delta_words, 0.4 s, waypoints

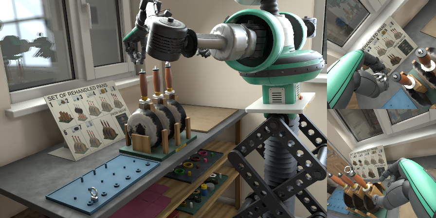R 187 107 1472, -50 47 -72, -82 0 57, 21, tips 14 22 125, 15 72 126, 6 43 74, -10 40 66, -22 39 59. L -101 99 1181, -1 100 -1, 68 0 -73, 13, tips 15 -32 124, 24 -59 125, 6 -61 125, -10 -43 56, -22 -42 51. Base. Camera 490, -1 25 97, 100 6 0

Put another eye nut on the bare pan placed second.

R right 0t500500500i500500500m500500500r500500500l500501500 L right 48 up 3 away 78 ccw 2 close 13t502478492i498509496m499512495r500500500l500500500 B500500500
